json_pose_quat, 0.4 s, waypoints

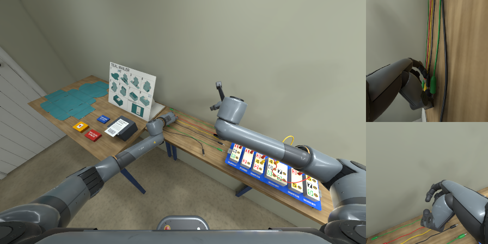R 582 -165 231, 60 40 -69, 43 -89 -15, 9, tips 17 29 108, 26 64 109, 6 44 75, -13 40 66. L 713 97 7, 70 23 -68, -47 86 -19, 17, tips 17 -23 107, 26 -69 109, 6 -44 75, -13 -40 66. Base. Head 0 48. Camera 129 0 624, 67 0 -74, 0 -100 0
{"right": {"position": [0.582, -0.165, 0.231], "rotation": [0.153, -0.903, -0.174, -0.361], "gripper": 0.009, "thumb": [0.017, 0.029, 0.108], "index": [0.026, 0.064, 0.109], "middle": [0.006, 0.044, 0.075], "ring": [-0.013, 0.040, 0.066]}, "left": {"position": [0.713, 0.097, 0.007], "rotation": [0.400, -0.260, 0.879, 0.011], "gripper": 0.017, "thumb": [0.017, -0.023, 0.107], "index": [0.026, -0.069, 0.109], "middle": [0.006, -0.044, 0.075], "ring": [-0.013, -0.040, 0.066]}, "base": [0.000, 0.000, 0.000], "head": [-0.001, 0.836]}

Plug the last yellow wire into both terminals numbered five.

{"right": {"position": [0.583, -0.165, 0.231], "thumb": [0.017, 0.028, 0.108], "index": [0.025, 0.065, 0.109]}, "left": {"position": [0.713, 0.097, 0.001], "rotation": [0.399, -0.260, 0.879, 0.011], "gripper": 0.009, "thumb": [0.017, -0.029, 0.108], "index": [0.025, -0.064, 0.109], "ring": [-0.013, -0.041, 0.066]}}
